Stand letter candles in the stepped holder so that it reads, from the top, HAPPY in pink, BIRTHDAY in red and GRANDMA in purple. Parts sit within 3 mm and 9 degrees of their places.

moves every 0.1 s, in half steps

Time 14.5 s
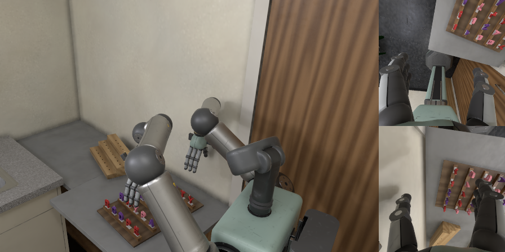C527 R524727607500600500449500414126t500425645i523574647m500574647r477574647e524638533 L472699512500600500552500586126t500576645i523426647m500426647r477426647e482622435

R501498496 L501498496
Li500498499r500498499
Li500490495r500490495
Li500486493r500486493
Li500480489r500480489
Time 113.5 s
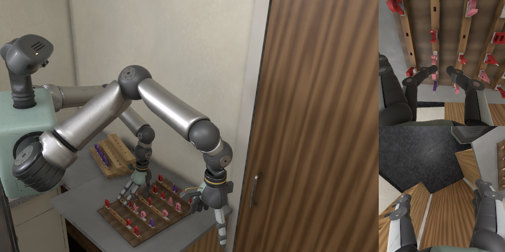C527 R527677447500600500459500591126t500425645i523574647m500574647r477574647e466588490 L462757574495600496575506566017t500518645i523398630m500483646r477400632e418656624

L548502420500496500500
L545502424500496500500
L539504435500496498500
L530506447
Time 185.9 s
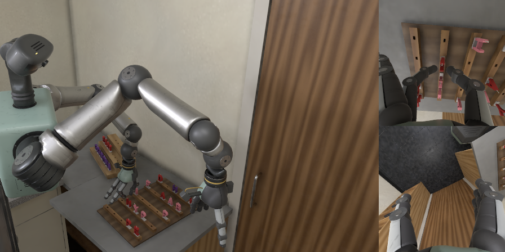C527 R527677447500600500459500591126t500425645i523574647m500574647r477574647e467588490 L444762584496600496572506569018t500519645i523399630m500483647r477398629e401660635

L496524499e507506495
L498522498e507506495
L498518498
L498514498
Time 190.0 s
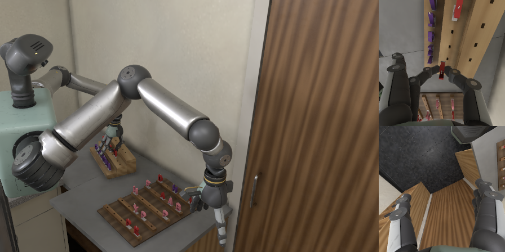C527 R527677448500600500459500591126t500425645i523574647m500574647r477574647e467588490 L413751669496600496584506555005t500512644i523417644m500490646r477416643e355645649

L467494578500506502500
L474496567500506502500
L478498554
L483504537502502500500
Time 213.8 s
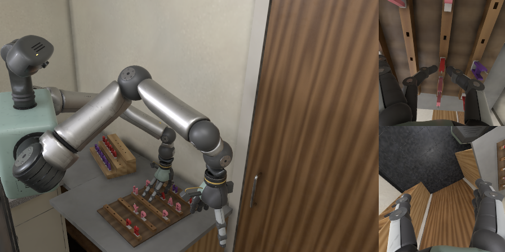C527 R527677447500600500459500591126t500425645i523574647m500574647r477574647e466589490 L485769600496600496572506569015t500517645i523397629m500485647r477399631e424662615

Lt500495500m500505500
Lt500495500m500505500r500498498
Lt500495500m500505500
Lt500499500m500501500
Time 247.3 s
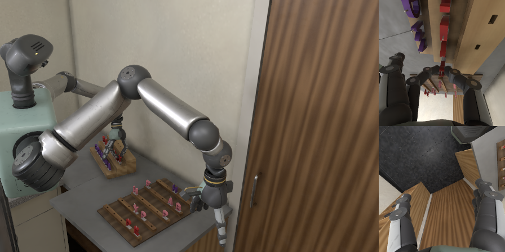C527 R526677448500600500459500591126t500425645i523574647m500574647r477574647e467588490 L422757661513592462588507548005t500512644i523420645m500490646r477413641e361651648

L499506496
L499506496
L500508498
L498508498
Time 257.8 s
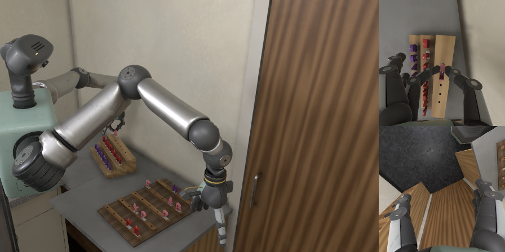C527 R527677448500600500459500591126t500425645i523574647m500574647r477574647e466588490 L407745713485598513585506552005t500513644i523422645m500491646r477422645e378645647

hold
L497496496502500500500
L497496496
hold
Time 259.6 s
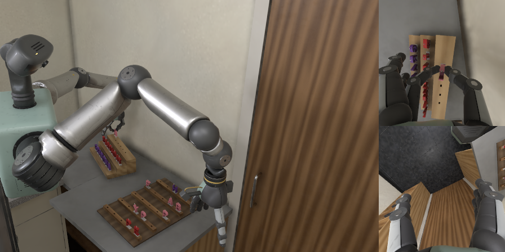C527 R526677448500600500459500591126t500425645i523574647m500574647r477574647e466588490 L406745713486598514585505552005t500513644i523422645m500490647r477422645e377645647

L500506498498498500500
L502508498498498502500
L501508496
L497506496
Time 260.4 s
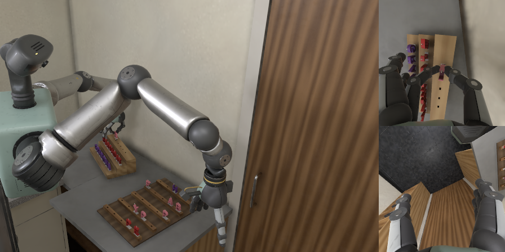C527 R526677448500600500459500591126t500425645i523574647m500574647r477574647e466588490 L407749713484598513585507553005t500513644i523422645m500490647r477422645e382648645

L499504494
L499496496
hold
hold
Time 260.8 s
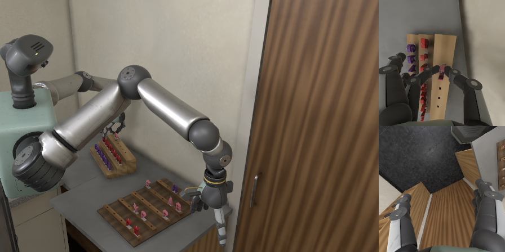C527 R527677448500600500459500591126t500425645i523574647m500574647r477574647e466588490 L407749713484598513585507553005t500512644i523422645m500490647r477422645e382649645

hold
L497498494
hold
hold
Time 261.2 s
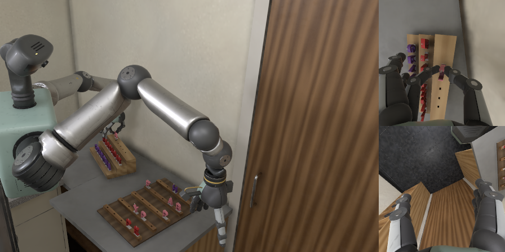C527 R526677448500600500459500591126t500425645i523574647m500574647r477574647e466588490 L407749713484598513585507553005t500512644i523422645m500490647r477422645e382649645

L497494496
L497488496
L497484496
L499482494
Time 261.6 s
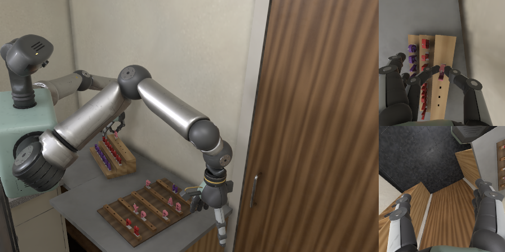C527 R527677448500600500459500591126t500425645i523574647m500574647r477574647e466588490 L407747713484598513585507553005t500512644i523422645m500490647r477422645e381647646

L499486494
hold
Lt500493497m500515493
hold
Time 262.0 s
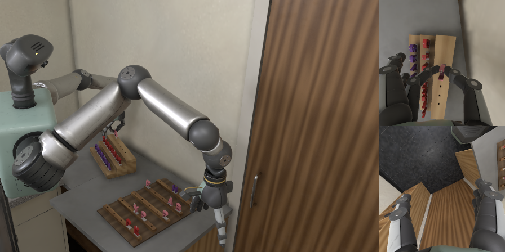C527 R527677448500600500459500591126t500425645i523574647m500574647r477574647e466588490 L407746713484598513585507553005t500512644i523422645m500490647r477422645e380646646

hold
hold
hold
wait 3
L497498496498498502500
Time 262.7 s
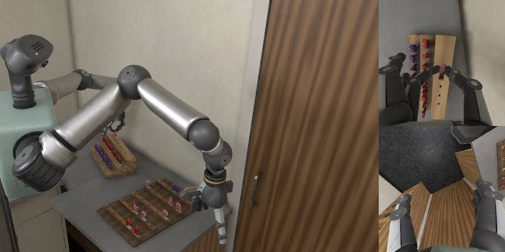C527 R526677448500600500459500591126t500425645i523574647m500574647r477574647e466588490 L407746713484598513585507553005t500513644i523422645m500490647r477422645e380647646

L497502496497498505500
L499508494497498507500
L499508494499498506500
L499506494499500504500
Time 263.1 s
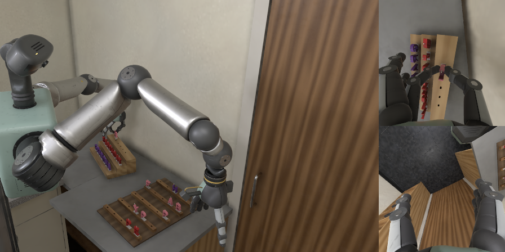C527 R527677448500600500459500591126t500425645i523574647m500574647r477574647e466588490 L407748713480597510583511554005t500513644i523422645m500490647r477422645e389652643

L497502494
L497502494
L495502495
L497502494
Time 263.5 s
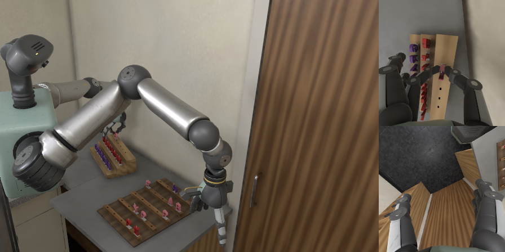C527 R526677448500600500459500591126t500425645i523574647m500574647r477574647e466588490 L407749713479597510584512553005t500513644i523422645m500490647r477422645e392654641

L497504494
L499506492
L499506494
L497506494
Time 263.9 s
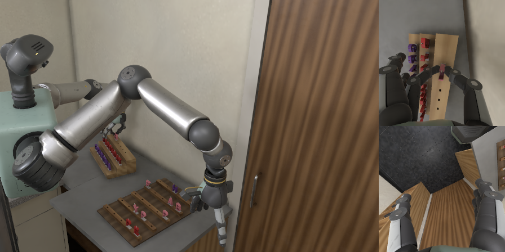C527 R527677448500600500459500591126t500425645i523574647m500574647r477574647e466588490 L407751713479597510584512554005t500513644i523422645m500490647r477422645e393657640

L495506495
L495502495
L497500492
hold
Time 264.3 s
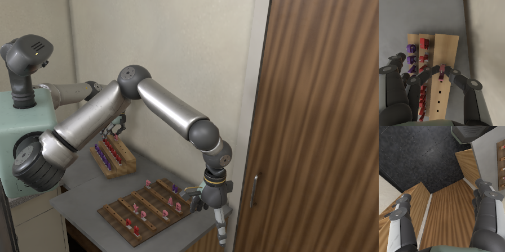C527 R526677448500600500459500591126t500425645i523574647m500574647r477574647e466588490 L407753713479597510584512553005t500513644i523422645m500490647r477422645e393658640

hold
L497496494
hold
Lt500495498m500510495
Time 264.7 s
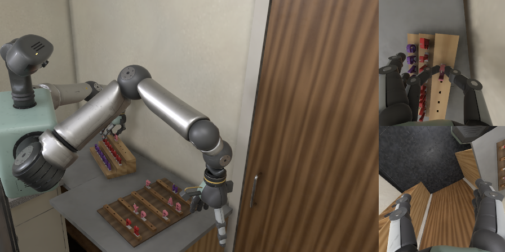C527 R527677448500600500459500591126t500425645i523574647m500574647r477574647e466588490 L407753713479597510584512554005t500513644i523422645m500490647r477422645e393658640

Lt500498500m500503499
Lt500501500m500499500
hold
Lt500501500m500499500
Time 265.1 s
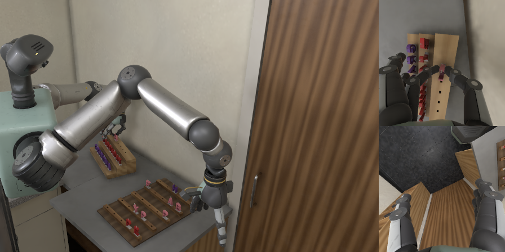C527 R527677448500600500459500591126t500425645i523574647m500574647r477574647e466588490 L407753713479597510584512554008t500514644i523422645m500488647r477422645e393658640

Lt500501500
Lt500504500i500497499m500496500r500497499
Lt500505500m500496499
Lt500504500i500495497r500494498
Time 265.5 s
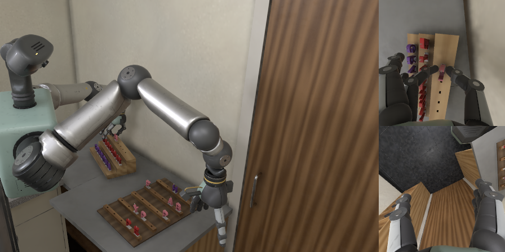C527 R527677448500600500459500591126t500425645i523574647m500574647r477574647e466588490 L407753713479597510584512554014t500517644i523420644m500485646r477420644e393658640

Li500487493m500497500r500488493
L499494492t500500501i500486492r500486492
L499478492i500487492r500487491
L500464488i500489492r500489492
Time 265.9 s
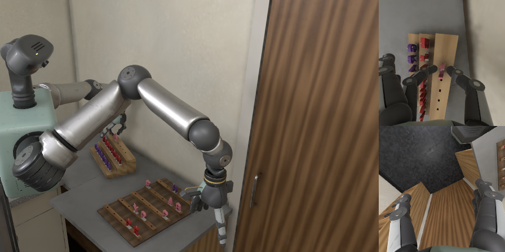C527 R527677448500600500459500591126t500425645i523574647m500574647r477574647e466588490 L407750713479597510584512554017t500518645i523406636m500483647r477406636e393656640

L510458472500498498500i500491493r500491493
L523460454
L539466435498498498500i500497497r500496497
L553478421498496498500t500501500
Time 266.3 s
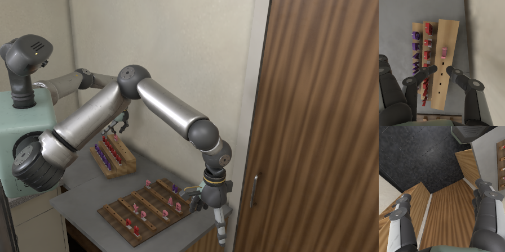C527 R526677448500600500459500591126t500425645i523574647m500574647r477574647e466588490 L414743703481598509583511555017t500518645i523399630m500483647r477398629e383645645

L561490412497496496500i500499499
L561498410497496496500
L559504412497496496500
L559508410495496497500e529490491
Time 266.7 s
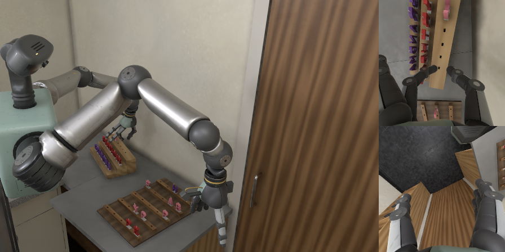C527 R527677448500600500459500591126t500425645i523574647m500574647r477574647e467588490 L428744683483598507581510558018t500519645i523397629m500483647r477397629e381643646

L557510410495496497500
L559508412497496496500
L559512412497496496500
L561512410497496496500
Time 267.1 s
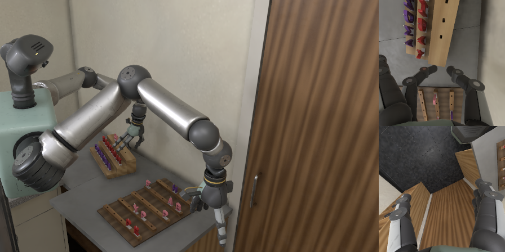C527 R527677448500600500459500591126t500425645i523574647m500574647r477574647e466588490 L442746664485599504580509560018t500519645i523397629m500483647r477397629e388642644

L561512412497494496500e554502480
L559510412497494496500e555494475
L559508412497496496500
L559512412497496496500
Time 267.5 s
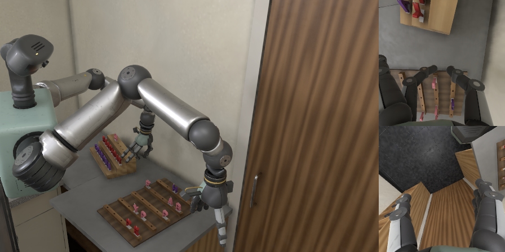C527 R527677448500600500459500591126t500425645i523574647m500574647r477574647e466588490 L455749645487599502577509563018t500519645i523397629m500483647r477397629e398643640

L559512412497496494500
L559510412497496494500
L559512412497496496500
L560512414497496496500
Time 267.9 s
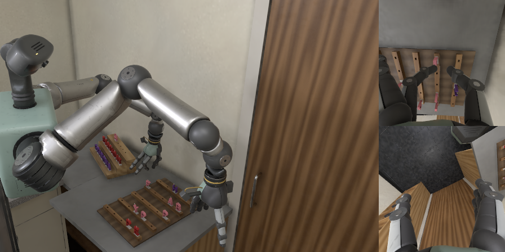C527 R527677448500600500459500591126t500425645i523574647m500574647r477574647e466588490 L469752626490600500576508565018t500519645i523397629m500483647r477397629e409647633

L561512412497496496500
L559512412497496496500
L559512412497496494500
L556514416499496494500e554516441
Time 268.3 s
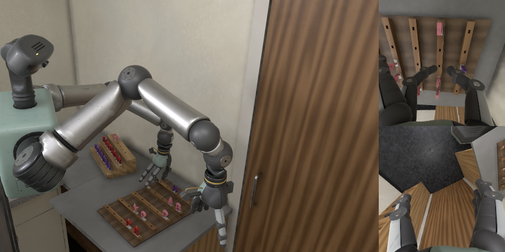C527 R527677447500600500459500591126t500425645i523574647m500574647r477574647e466588490 L483755607493600497574507567018t500519645i523397629m500483647r477397629e421651622

L553514421499496496500e551514436
L544512432497498496500
L538514444497498496500
L529514455
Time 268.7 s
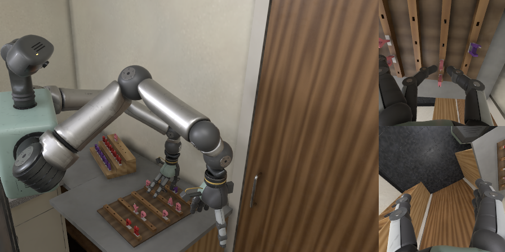C527 R527677447500600500459500591126t500425645i523574647m500574647r477574647e466588490 L493759592495600496572506569018t500519645i523397629m500483647r477397629e430654610

L519514467500498498500
L509514480
hold
hold
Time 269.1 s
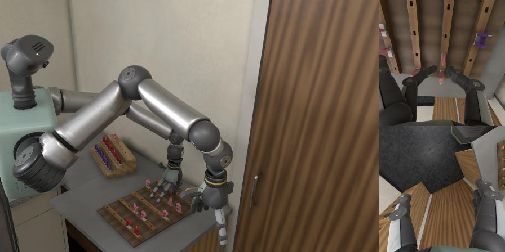C527 R527677447500600500459500591126t500425645i523574647m500574647r477574647e466588490 L495761589495600496572506569018t500519645i523397629m500483647r477397629e433657604

hold
hold
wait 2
L496498503
hold
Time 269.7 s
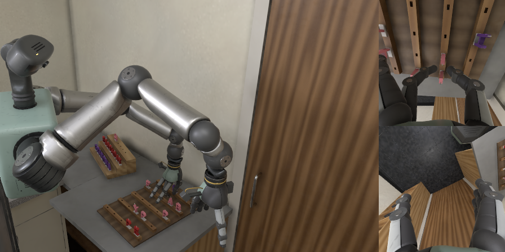C527 R527677447500600500459500591126t500425645i523574647m500574647r477574647e466588490 L495761589496600496572506569018t500519645i523397629m500483647r477397629e433657605

L496498503
hold
hold
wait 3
L496506499
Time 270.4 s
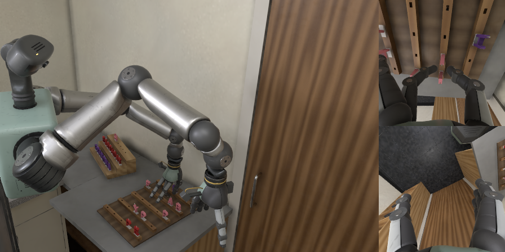C527 R527677447500600500459500591126t500425645i523574647m500574647r477574647e466588490 L495761589496600496572506569018t500519645i523397629m500483647r477397629e433657605

L496514499
L496518499
L496520499
L496520499
